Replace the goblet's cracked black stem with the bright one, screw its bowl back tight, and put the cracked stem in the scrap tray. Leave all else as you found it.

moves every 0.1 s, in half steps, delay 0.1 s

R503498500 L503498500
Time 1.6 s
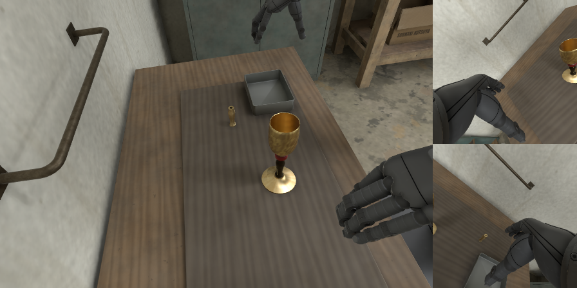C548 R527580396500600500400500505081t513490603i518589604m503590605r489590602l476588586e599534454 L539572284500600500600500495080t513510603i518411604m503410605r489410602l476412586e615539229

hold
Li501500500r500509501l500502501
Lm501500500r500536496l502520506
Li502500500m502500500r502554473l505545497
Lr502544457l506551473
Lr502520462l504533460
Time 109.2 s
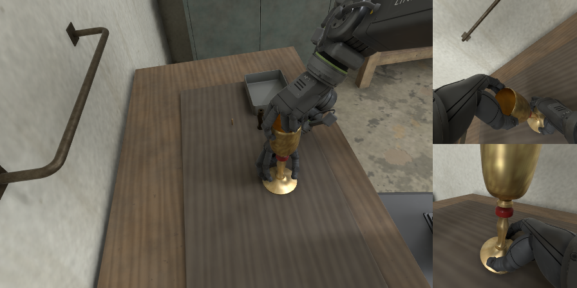C548 R523639344500580441401490487049t522510605i520567605m509575604r492535549l482534544e582582435 L523598343500600499599500513048t512490605i520429605m505429605r492467550l482467545e573519284

Rt492508500i500499500m497492501r500500501 L501502502502634499500t502492499i499505500m500505499r500499498
Rt492511499i500497500m497491501r500500499 L501502502502634499500t503493499l500499499
Rt492513498i500496499m497490500l500501499 L501502502502626499500t503490499i500507499m501507499
Rt492514498r500501498 L500500503503618500500t504482497i500511499m501511498r500499500
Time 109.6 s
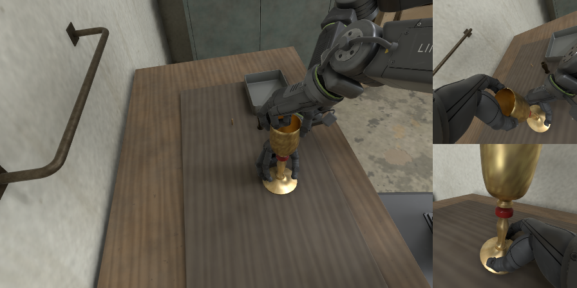C548 R523639344500580441401490487048t521509605i520565605m509575604r492535550l482534545e582582435 L523598343501600499583499444050t511491604i519428605m504428605r492466548l482466544e574525270

Rt492511499i500499500m497491500r500501498l500501498 L500500503502616499500t504472494i499516498m501516497
Rt492508500i500502501m497492501 L501500502502620499500m500514497r500499499l500499499
Rt492506500i500503501m497493501 L502500503502624496500t504474495i499513499m500512498
Rt492505500i500503500m497494501r500499501l500500501 L504500502502628496500t503479497i499510499m500510498
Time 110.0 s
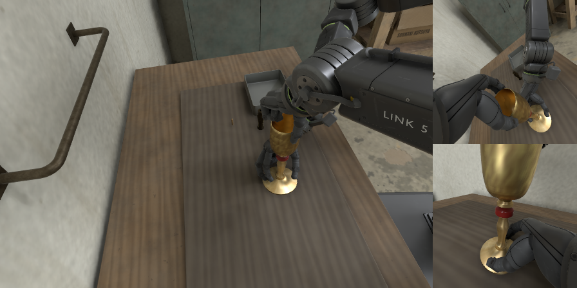C548 R523639344500580441401490487048t522509604i520565605m509575604r492536548l482535543e582582435 L523598343499600498516498401048t512491604i519430605m504430605r492465548l482465543e571544264

Rt491504500r500499503l500499502 L504500502503610498500t501490499i500505500m501505499
Rt491503500i500502500m497495501l501499503 L504500502502578499500t499499500i500501500m500501500r500500501l500501501e477528558
Rt491505500i500501500m497494501r500499502 L504500502502534499500t499500500i500499500m500499500
Rt492509500i500498500m497492501 L504500502499494498500t500499500
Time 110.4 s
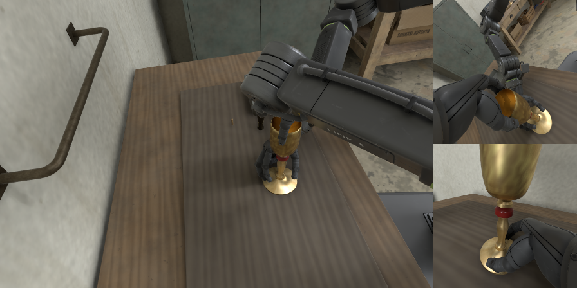C548 R523639344500580440401490487049t522509604i520567605m509575604r492535551l482534546e582582435 L523598343499600500465500406051t511494604i519430605m504430605r492465548l481466544e567551273

Rt492512499i500496500m497491501r500501498l500501499 L500500500499450498500t501499500i500499500m500499500e513480467
Rt492514499i500496500m497490500r500500498l500500498 L500502500497412500500t501500500i500497500m500498500
Rt492513499r500500498l500500498 L499502498500386500500t502504500i500494500m501494500r500500502l500500501
Rt492510499i500501500m497491500r499501498l500500498 L502500499501376502500t503504500i500496500m501495500r500501504e533416457
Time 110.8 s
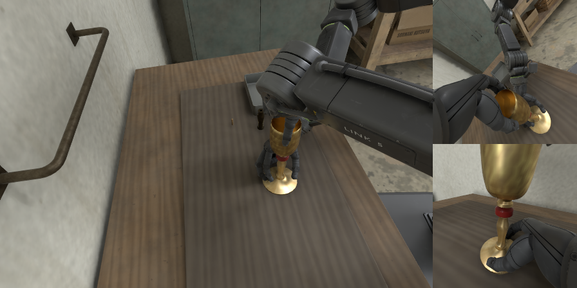C548 R523639344500580440401490487047t522510604i520563605m509575604r492535549l482534544e582583435 L523598343500600498508498400056t511496604i519426605m505427605r492465549l481466544e571546265

Rt492506500i500503500m497493501l500501499 L500498500504378502500t502503500l501501505
Rt491504500r500501500l500500501 L501498502503384500500t501500500r500500503l501501504
R502520499t491503500i500503500m497494501r500499502 L503500500503388500500r500500502e509430528
Rr500499503l500499502 L500500500503382500500r500500502l500500501
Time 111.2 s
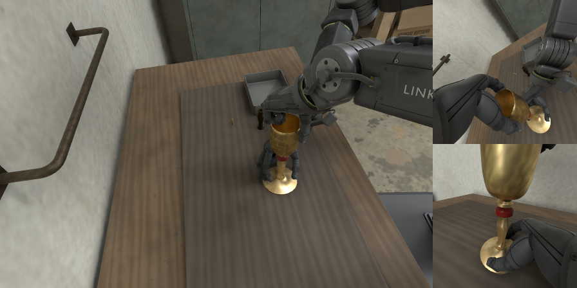C548 R523639344500580441401490487048t522510604i520566605m509575604r492536548l482534544e582582435 L523598343500600499566499425061t513498604i519424605m505424605r492466553l482467548e574532264

Rt491505500i500501500m497493501l500500502 L497500500501374502500l500500501
Rt492508500i500498500m497492501 L494498499500366503500r500500502l500500501e479476581
Rt492512499i500496500m497490500r500501499l501501499 L496498501500364503500e479474604
Rt492513499r500501498 L497498500500362503500e484472621
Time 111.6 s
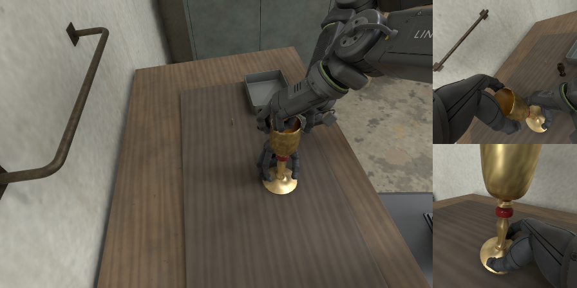C548 R523639344500580441401490487049t522509604i520566605m509575604r491535551l482534546e582582434 L523598343501600500600499492061t513498604i519424605m505424605r492466555l482467549e573526273

Rt492512499 L499500498498364501500t500497500i500502500m500502500e491474633
Rt492509500i500501500m497492501r500501498l500500498 L500502497497364500500t500493500i500503500m500503500e504472646
Rt492507500i500502500m497493501l500500499 L502500499497370500500t500498500i501502500m500502500e513478644
Rt491505500i500503500r500499500 L501498502498398501500t500497500i500502500m500501500e518484618
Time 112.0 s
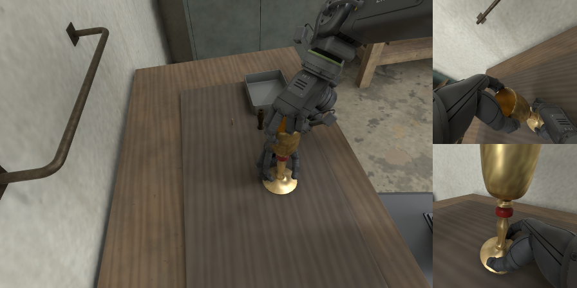C548 R523639344500580440401490487048t522510605i520565605m509575604r492536548l482535544e582582434 L523598343500600500566500575055t512494604i520427605m505426605r492466556l482467550e572519302

Rt491504500i500503500m497494501r500499502l500499501 L501498502500434500500t501488500i500506500m500506500r500500498l500500499e515492582
Rt491503500l500499502 L500500500499480498500t501478498i499511500m500511499l500500498e506498531
Rt491505500i500501500m496493501r500499502 L502500499499518498500t502470493i499517498m500515497r500500497l501500498e498500484
Rt492509499i500498500m496492500r500500501 L500502497499562498500t502471493l501499498
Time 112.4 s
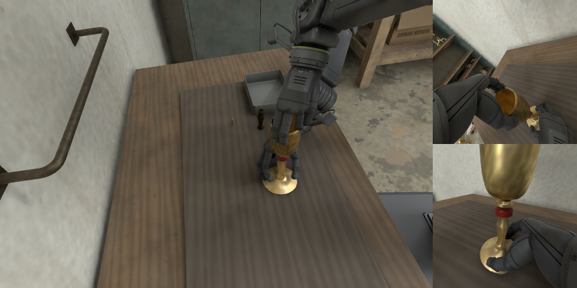C548 R523639344500580440401490487049t522510605i520567605m509575604r492535550l482534545e582582434 L523598343500600499548501588049t513490605i520428605m505429605r492466553l482467548e573518310

Rt492513499i500496500m496490500r500500499l500501499 L500502497502598499500t502470493i498518498m500516497r500500498l501499498e499486417
Ri500496500r500501498 L502502499502622499500t501472494i498516498m500514497r500500498e493504379
Rt492511499l501501498 L500500500502632499500t501477496i499513499m500512498r500500498l500500498e493522359
Rt492508500i500501500m497491501r500501498 L500500500500636500500t500484498i499510500m500508499r500500498
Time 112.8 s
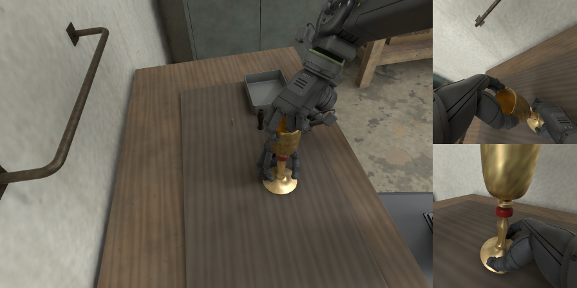C548 R523639344500580440401490487047t522510605i520564605m508576604r492535549l482535544e582583434 L523598343500600500587500549048t513490605i520429605m505429605r492466551l483466546e573517298

Rt492506500i500503500m497492501l500500499 L501500502500636500500t500488499i499507500m500506500r500500498l500500498
Rt491505500m497493501r500500501l500500501 L501502502500636500500t500491499i499506500m500505499r500500498e512544385
Rt491504500i500503500m497494501r500499502l500499502 L503502500502634499500t501492499
L502502499502628499500t503488499i500508500m501507499r499499499l500499499
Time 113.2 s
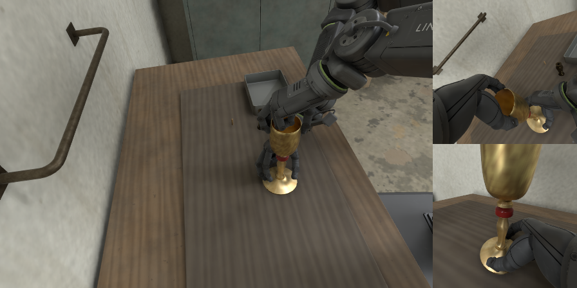C548 R523639344500580440401490487049t522509605i520566605m508575604r492536549l482534544e582582435 L523598343501600499591499458050t511490604i520428605m504428605r492466549l482466544e574525271

Rt492506500i500499500m497493501r500499502 L500500500503620500500t504480497i499512499m501511498e499570443
Rt492510499i500497500m497492501r499500500 L498500501503616500500t504472494i499516498m500516497
Rt492515498i499495499m497489500r500501499l500501499 L498500501502618499500m500515497r500499499
Rt492514498m497490500r500501498 L498500501502624499500t504474495i499513499m500512498
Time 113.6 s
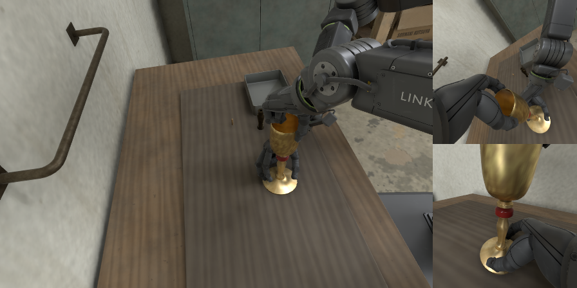C548 R523639344500580441401490487047t522510605i520564605m508575604r491535550l482534545e582582435 L523598343500600499540499408048t512491604i520430605m504430605r491465548l482465543e573539263

Rt492511499i499500500m497491500r500501498l500501498 L501500502502628499500t503478496i499510499m501510498r500499499
Rt492508500i500503501m497492501 L501500502503618500500t501486498i499506499m501506499e467556566
Rt491506500i501504501m497493501 L502500503503590500500t499497500i500501500m500501500r500501500
Rt491504500m497494501r500499501l501499501 L502500503500556500500t499500500i500499500m500499500
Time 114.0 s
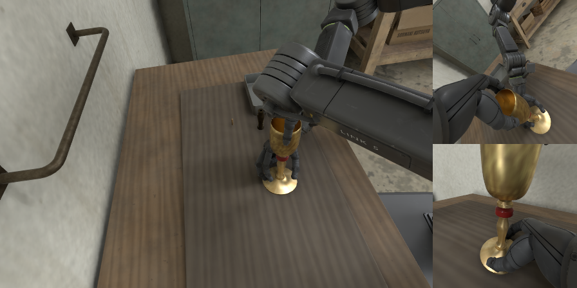C548 R523639344500580440401490487048t522509604i519565605m508575604r491536548l482535543e582582435 L523598343500600500472500404050t513493604i520430605m505430605r491464547l482465543e568550271

Ri501502500r500499502l501499502 Lt499500500i500498500m500498500
Ri500501500r500499503l501499503 L501502502497510500500
Rt492506500i500499500m497493501 L500502500i500499500m499500500
Rt492509500i500498500m497492501r499500500l500500501 Lt499497500m500501500
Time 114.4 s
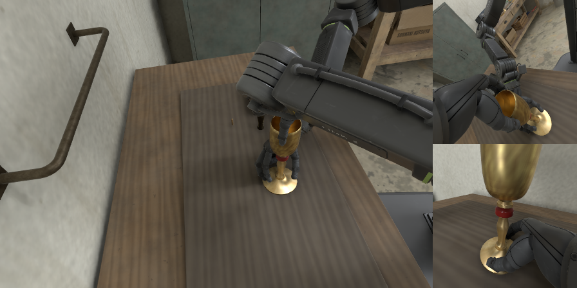C548 R523639344500580441401490487049t522509604i520567605m508575604r492535551l482534546e582582434 L523598343500600500461500408054t513495604i520429605m504428605r492465548l482465543e567551275

Rt492510500i500497500m497491501r500501498l500501498 Li500501500
Ri500499500m497492501 L498500501500494500500t499500500i500498500m500498500
Rt492508500r500501498 L498500501500478500500
Rt491505500i500502500m497493501r500500499 L497500500500454500500t498503500i500495500m500495500r500500501l500500501e513484465
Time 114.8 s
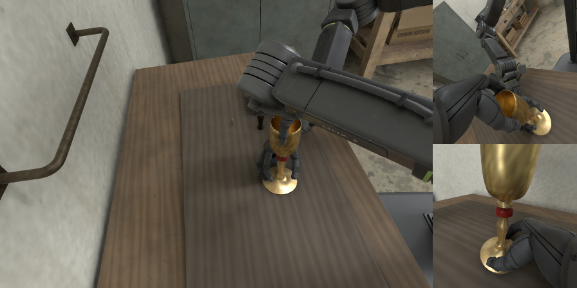C548 R523639344500580440401490487047t522510605i520565605m508575604r492536549l482535544e582582435 L523598343500600500465500406056t513496604i520427605m504428605r492465548l482465543e567551274

Rt491504500r500499500l500500501 L499502498500420500500t499502500r500500503l500500502
Rt491503500i500502500m497494501r500499501l500499501 L500502497500394500500i500498500r500501503l500501503
Rt491505500m497493501r500499502l500499502 L500500497501380502500t501500500m501499500r500501505l501502505e532424450
Rt492509499i500498500m497492501r500500501 L500498500501378502500
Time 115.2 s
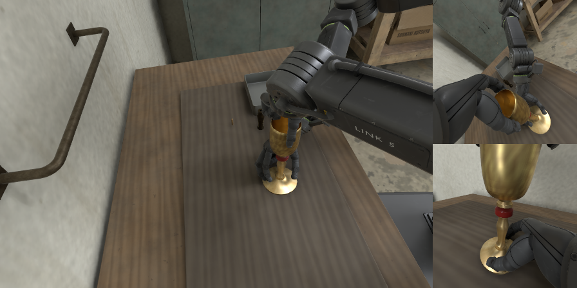C548 R523639344500580440401490487049t522510605i520567605m508575604r492535549l482534545e582583435 L523598343500600498512498401061t512498604i520424605m504424605r492466551l482466546e570547266

Rt492514498i499495499m497489500r500501499l501500500 L500498500503382500500r500500503l500501503
Rt492516498l501501498 L503500500503388500500r500500502e512422526
Rt492514498r500501498 L500500500503386500500l500500501
Rt492510499i500501500m497491500r500501498 L497500500501376502500r500500501
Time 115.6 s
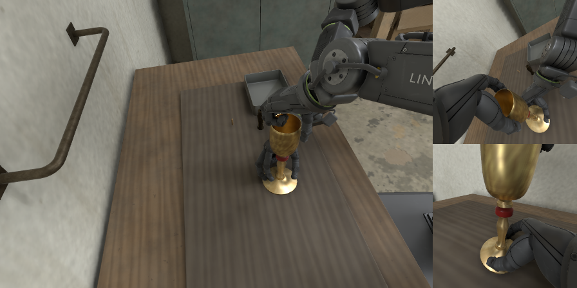C548 R523639344500580440401490487046t522510605i519563605m509575604r492536549l482535544e582583434 L524598343501600499580499440061t512498604i520424605m505424605r492466555l482467549e574528267

Rt492507500i500503501m497492501l500500499 L494498499501368502500
Rt491505500i501504501m497493501r500499500 L496498501500364503500e478478596
Rt491504500r500499502l500500501 L497498500500362503500e481474616
Rt491503500i500502500m497494501l500499502 L497500500498362501500t500499500i500501500m500501500e487474631
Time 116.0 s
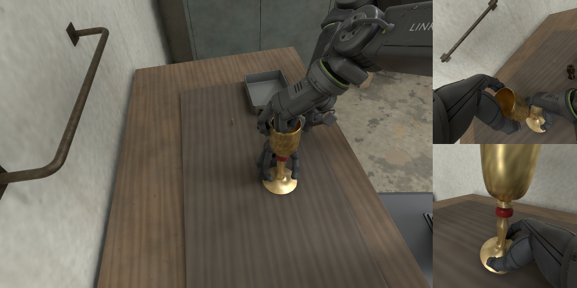C548 R523639344500580440401490487048t522510605i520566605m508575604r492536548l482535543e582582435 L523598343501600500600499506061t512498604i520424605m505424605r492466555l482467550e572525276

Rt491502500r500499503l500499503 L500500500498364501500t500496500i500502500m500502500e500472641
Rt491503500 L502500499497366500500t501485500i499507500m500507500r500500499l500500499e512474650
Rt491506500i500499500m497493501 L503498500498388501500t500495500i500504500m500505500r500500501l500500501e516482629
Rt492510499i500497499m497491500r500501499l500501499 L501498502498422501500t500492500i500505500m500505500r500500499l501500500e518490595
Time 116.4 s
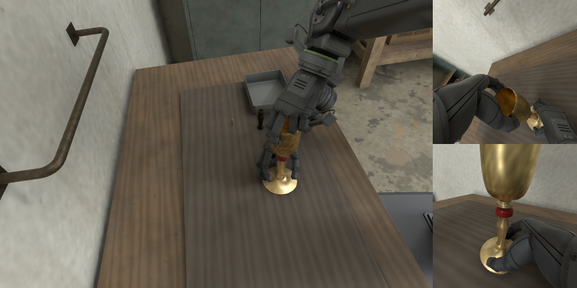C548 R523639344500580440401490487049t522510604i519567605m509575604r492534551l482534546e582583434 L523598343500600500557500582051t511492605i520428605m505428605r492466555l482467549e572519305

Rt492512499i500496499m497490500r500500498l501501498 L501498502500466500500t503481498i499510500m500508499r500500498l500500498
Rt492511499r500500498 L500500500499506498500t504470494i499515499m500513497l501500498e499502498
Rt492509499i500500501m497491500r500500498l500501498 L500500500499550498500r500500497l501500498e495494458
Rt491506500i500502501m497492501 L499500498499588498500t503470493i499518498m500516497l501500498
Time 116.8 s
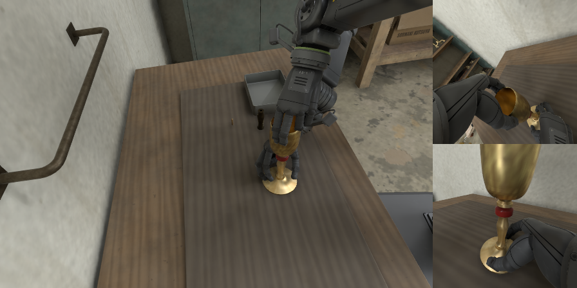C548 R523639344500580440401490487047t522510604i519564605m509575604r492535549l482534545e582583434 L523598343499600499549501587048t512490605i520428605m505429605r492466553l482467548e574518310

Rt491505500i500503501m497493501 L499500498502616499500t503471493r500500498e494498391
Rt491503500m497494501r500500501l500499501 L500500500502628499500t503475494i498516498m500514497r500500498l500500498e492520362
Rt491502500i500502500r500500502l501499502 L498500501502634499500t503480496i498513499m500511498r500500498l500500498
Rr500500503l501499503 L500500503500634500500t503485498i499510499m500508499r500500498
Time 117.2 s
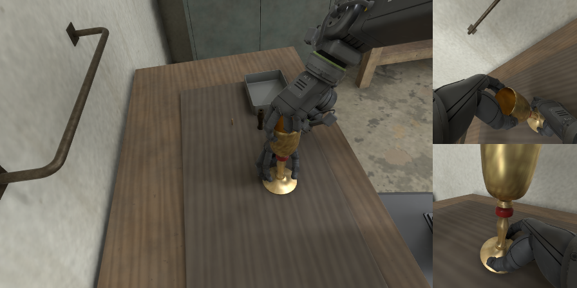C548 R523639344500580441401490487049t522510604i519567606m509575604r492535549l482534545e582582435 L523598343500600500597500526048t511490604i520429605m505429605r492467550l483467545e572519287

Rt491503500 L502500503500636500500t503489499i500508499m500506499r500499498l500500498e511540380
Rt492507500i500499500m497493501 L502500503502636499500t504492500i500506500m500505500l500499499
Rt492510500i500497500m497492501r500500499l500500499 L501502502502630499500t504494500i500505500m501504500
Rt492512499m497491500r500500498l500500498 L501500502502622499500t504491500i499507500m501506500r499499499e502564440
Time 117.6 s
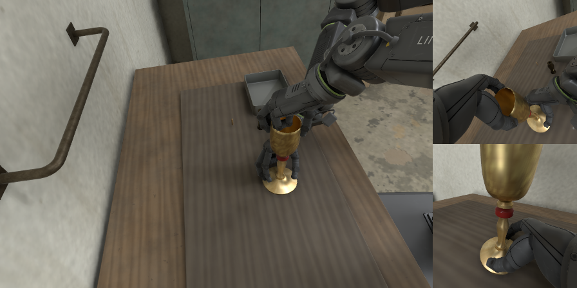C548 R523639344500580441401491487049t522509604i519566606m509574604r492535551l482534546e582582435 L523598343500600499584499446050t511491605i520428605m504428605r492466548l482466544e574526269

Rt492511499 L500500503502616499500t505485498i499511499m501509498l500499500
Rt492508500i500500499m497492501r500500498l500500498 L500500503502620499500t505475495i499515498m500513497r500499500
Rt491506500i500502500m497493501r499501498l500501499 L501500502503626498500t505469493i499517498m500515496r500499500
Rt491504500m497494501r499500500 L504500502502630496500r500499499l500500499
